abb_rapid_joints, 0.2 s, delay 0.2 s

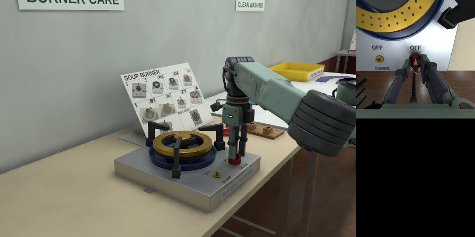R joints -94 103 71 134 68 94 -44, 519 129 91, 0 0 -100, 1 -100 0, 24. Torso joints 589. Base. Camera 102 916 479, 60 -74 -31, -78 -63 -1
MoveAbsJ [-93.9,103.0,71.3,134.2,67.8,94.0,-43.7], vmax, fine, tool0;
g_MoveTo 23.8;
Set_torso [588.7];
Set_base [0.0,0.0,0.0];

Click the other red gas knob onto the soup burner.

MoveAbsJ [-93.9,103.6,69.9,133.5,66.4,94.7,-43.5], vmax, fine, tool0;
g_MoveTo 25.1;
